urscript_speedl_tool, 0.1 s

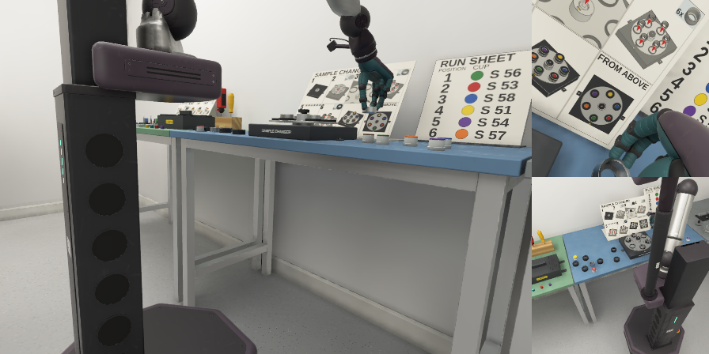R 306 -64 924, 0 100 0, 82 0 58, 32, tips 15 22 124, 24 69 125, 6 69 125, -10 41 58, -21 40 52. Base. Camera 861, 1 17 98, 100 -3 0

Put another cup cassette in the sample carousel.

speedl(in_tool([0.203, -0.125, -0.010, 0.02, 0.00, -0.04]), a=5)
rq_move(210)
set_thumb([0.000, 0.000, 0.000])
set_index([0.000, 0.000, 0.000])
set_middle([0.000, 0.000, 0.000])
set_ring([0.000, 0.000, 0.000])
set_little([0.000, 0.000, 0.000])
set_base([0.000, 0.000, 0.00])
